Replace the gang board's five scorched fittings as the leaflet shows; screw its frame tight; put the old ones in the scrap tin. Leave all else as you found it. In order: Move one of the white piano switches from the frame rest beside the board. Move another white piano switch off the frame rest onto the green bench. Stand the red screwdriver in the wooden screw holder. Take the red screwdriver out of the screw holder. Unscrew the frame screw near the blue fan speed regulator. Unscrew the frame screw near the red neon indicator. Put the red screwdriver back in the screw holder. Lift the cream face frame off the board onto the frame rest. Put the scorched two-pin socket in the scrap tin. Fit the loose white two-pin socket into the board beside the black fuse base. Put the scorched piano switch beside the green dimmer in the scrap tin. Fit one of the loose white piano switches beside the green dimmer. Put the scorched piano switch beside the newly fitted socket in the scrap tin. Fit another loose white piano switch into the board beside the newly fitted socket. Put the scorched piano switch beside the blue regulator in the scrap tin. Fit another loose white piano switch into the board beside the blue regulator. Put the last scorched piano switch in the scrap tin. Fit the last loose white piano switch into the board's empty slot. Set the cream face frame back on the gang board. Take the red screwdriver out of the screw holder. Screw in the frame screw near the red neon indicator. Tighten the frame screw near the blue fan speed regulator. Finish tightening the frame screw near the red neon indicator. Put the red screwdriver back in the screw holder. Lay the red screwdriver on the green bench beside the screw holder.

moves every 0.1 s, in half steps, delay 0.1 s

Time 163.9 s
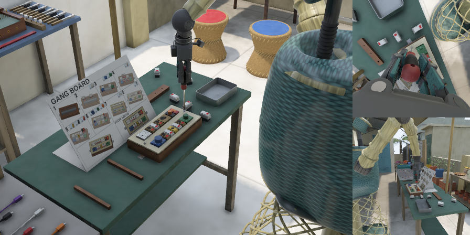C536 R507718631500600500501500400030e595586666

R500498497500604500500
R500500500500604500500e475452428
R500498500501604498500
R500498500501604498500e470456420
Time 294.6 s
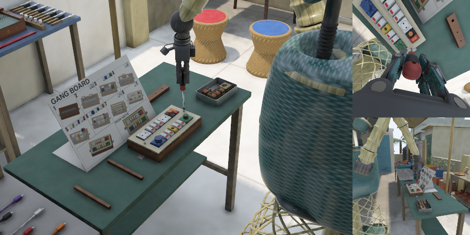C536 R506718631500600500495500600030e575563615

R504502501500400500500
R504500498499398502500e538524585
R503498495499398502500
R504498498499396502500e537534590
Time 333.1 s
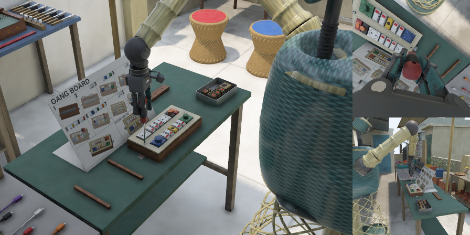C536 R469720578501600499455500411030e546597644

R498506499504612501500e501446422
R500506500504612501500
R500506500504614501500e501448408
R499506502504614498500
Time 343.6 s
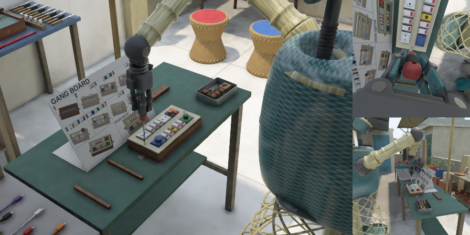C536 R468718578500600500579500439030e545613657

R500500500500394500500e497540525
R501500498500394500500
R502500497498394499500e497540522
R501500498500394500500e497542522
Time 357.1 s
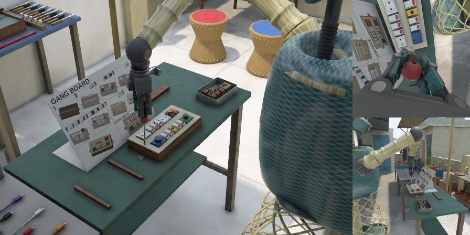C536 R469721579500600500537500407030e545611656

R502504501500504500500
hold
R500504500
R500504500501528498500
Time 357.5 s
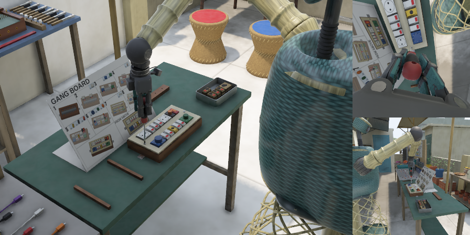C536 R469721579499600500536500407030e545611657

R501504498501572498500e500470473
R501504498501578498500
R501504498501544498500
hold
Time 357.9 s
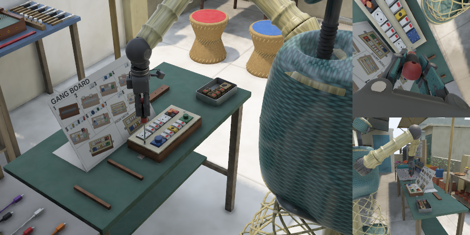C536 R469721579500600500500500400030e546607653

R500504500500506500500
hold
hold
R501504498501550498500e498482482
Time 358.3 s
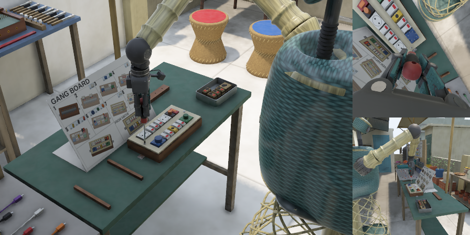C536 R469721579500600500495500400030e546606652

R501504498501588498500
R501504498500568500500
R501504498503530500500e498488486
R500504500501510498500
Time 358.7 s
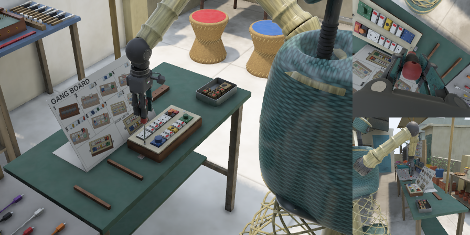C536 R469721578500600500457500410030e546601647

hold
R502500501500504500500
R502482501500500500500
R504462505501492498500
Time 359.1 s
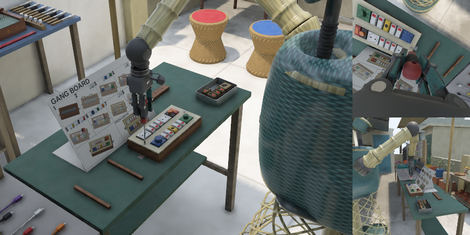C536 R469721578500600500455500411030e546601648

R515452518503468500500
R525470530502440501500e533516550
R530486544500416500500e538538571
R534492553500402497500e543546577
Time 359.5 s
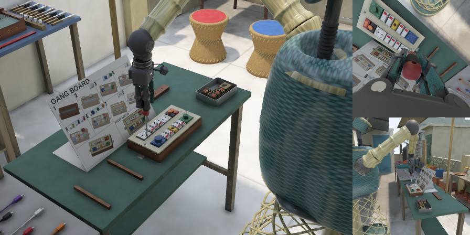C536 R472714582499600501478501403030e552601653

R538494551500398497500e546546577
R539494549500396500500e546546569
R537494548500398500500e548542563
R536496550500400500500e549542559
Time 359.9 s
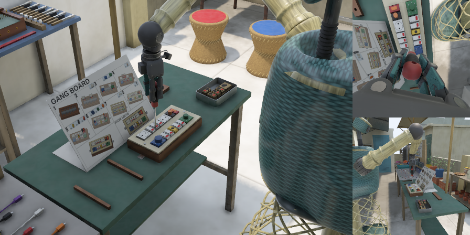C536 R480712593500600500551500414030e562610670

R536496550501402498500e550542555
R534494549501402498500e550542550
R534494546500402500500e553538547
R534496546500404500500e552534541
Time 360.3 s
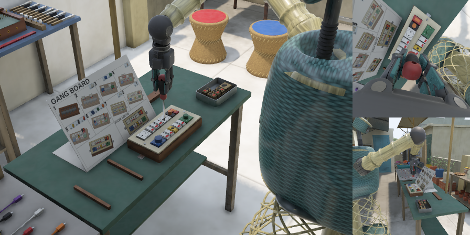C536 R488711604500600500596500471030e573620682

R535496547501406498500e553536540
R534494546500406500500e555534536
R533494547500404500500e555534534
R534496546501404498500e553536532
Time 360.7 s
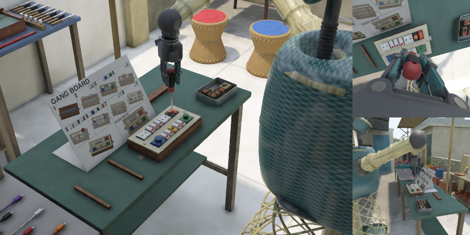C536 R495710614499600499591501541030e585627691

R534496546501406498500e554534528
R532498545500408500500e553532525
R532500542500412500500e553530522
R526508533502430501500e540524516
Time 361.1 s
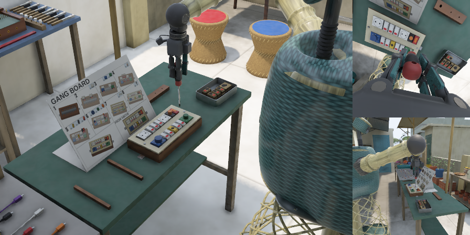C536 R503710625500600499542501591030e598635697

R515518520500454500500e522522511
R506516509501476498500e508512506
R502508501e500506503
hold
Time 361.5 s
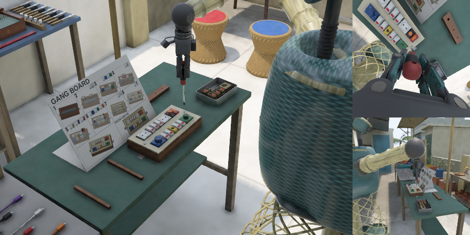C536 R507712630500600499506501600030e604640700

hold
R500502500
R498514499
R498528499
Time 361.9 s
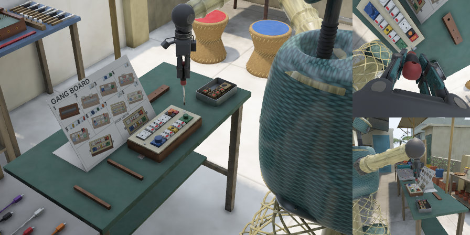C536 R507713630500600500505500600030e603640700

R498532499
R498526499
R500522500
R501518498
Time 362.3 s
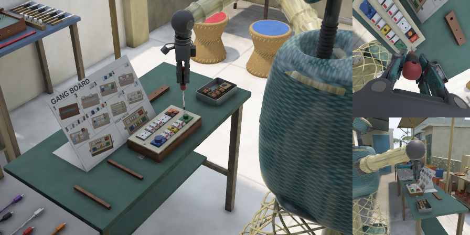C536 R507719630500600500506500600030e602642700

R501510498
hold
hold
R500506500500544500500e502504501
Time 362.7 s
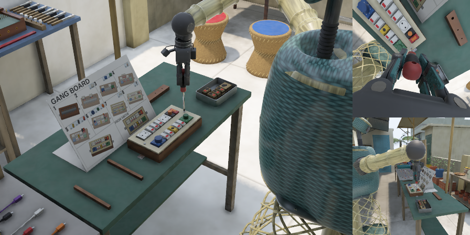C536 R507721630500600500506500600030e602642701

R500506503500588500500
R500506503500604500500e503492500
R500506503500604500500
R500506503500576500500
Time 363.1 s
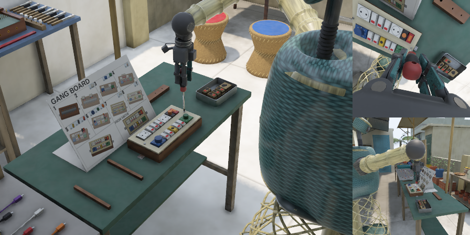C536 R507721630500600500552500585030e602641700

R500506500500536500500
hold
hold
R502506501500546500500e502504501
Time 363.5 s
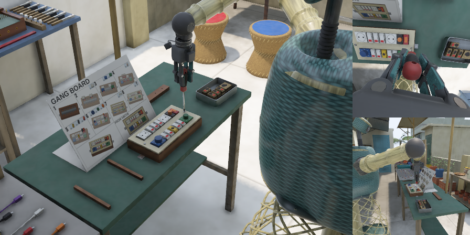C536 R507721631500600500577500564030e603640700

R502504504500584500500
R500504503500570500500
hold
R500504500
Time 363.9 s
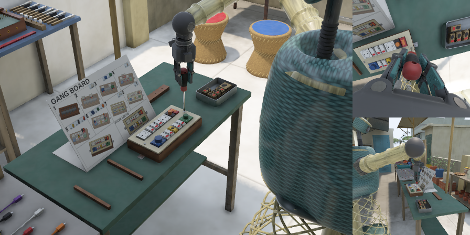C536 R507721631499600499595501530030e603639700

hold
R502504501500508500500
R502504501500540500500e500502500
R502504501501578498500
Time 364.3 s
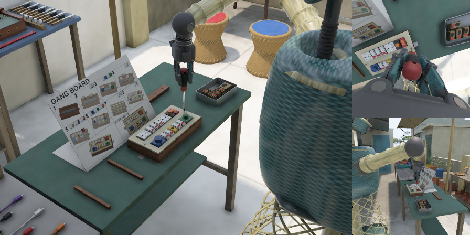C536 R507721631499600499596501527030e603638700

R502504501501574498500e500490497
R500504500501538498500
hold
R500504500500506500500
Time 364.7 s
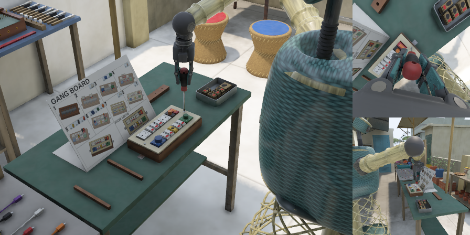C536 R507721631500600500599500487030e603637699

hold
R500504500502506501500
R502504501500532500500
R502504501500572500500e501494498
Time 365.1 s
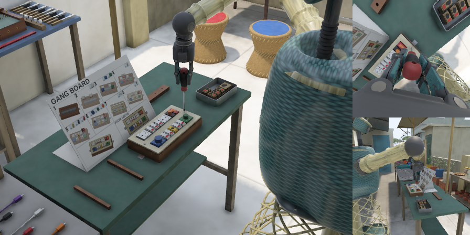C536 R507721631500600500599500486030e603637699

R502504501500578500500
R500504500503548500500
hold
hold
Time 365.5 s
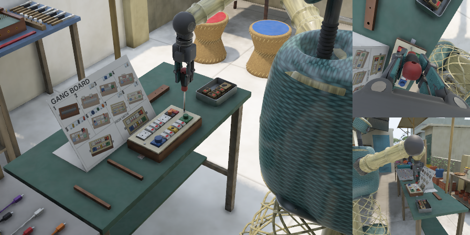C536 R508721631500600500586500448030e604635699

R502504501500506500500
hold
hold
R500504500501548498500e498496499
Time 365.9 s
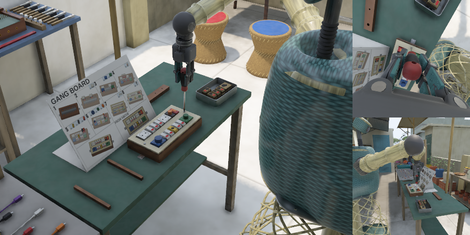C536 R508721631500600500585500448030e604635699

R501504498501588498500
R503504500502572501500
R502504501502534501500
hold
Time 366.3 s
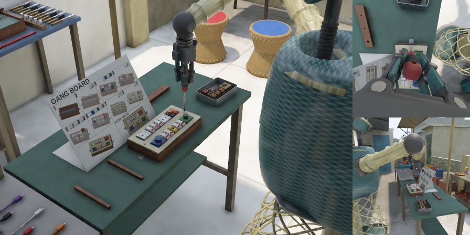C536 R508721631500600500559500419030e604633698

hold
R501504498501548498500e496498499
R501502496503588500500
R500502497500572500500
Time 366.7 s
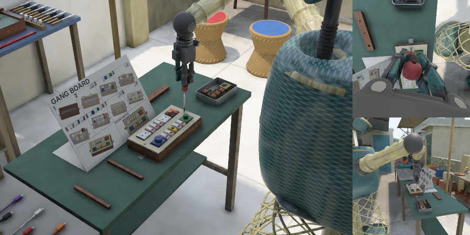C536 R508721631500600500546500411030e604633698

R500502500500534500500e498500499
hold
hold
R495480504500504500500
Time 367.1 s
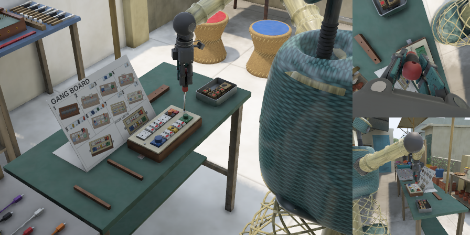C536 R508721631500600500519500402030e603632697

R488462514498496499500
R471456531496480499500
R458470546494460501500e501514506
R450500558492452501500e493534510
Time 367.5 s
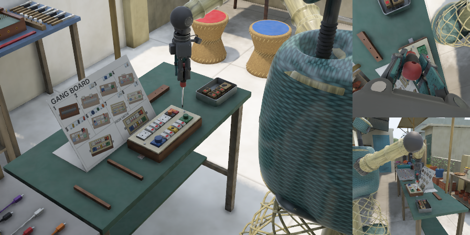C536 R505715634500600497525497403030e605631697

R445510564489450502500e490534510
R446510562488450504500e487530508
R447508558489450505500e481532506
R448508556491450506500e479532505
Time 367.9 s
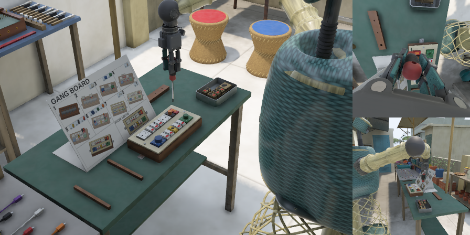C536 R494716648502599489559490420030e602638699

R446508560488450506500e478530504
R447508561487450508500e472530502
R449510559489450509500e468528500
R447508558490450510500e467530499
